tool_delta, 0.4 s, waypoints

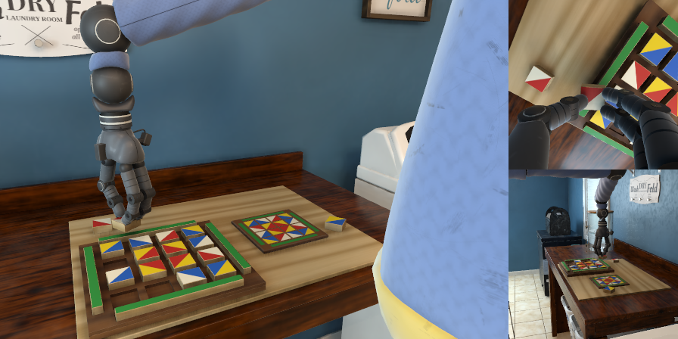R -271 319 740, 0 100 0, 83 0 -56, 20, tips 0 -19 176, 15 23 177, -15 22 177. Base. Camera 1310, 0 29 96, 100 -1 0

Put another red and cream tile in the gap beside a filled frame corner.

R434556502499499544485t500506498i500497499m500495499 B500501500
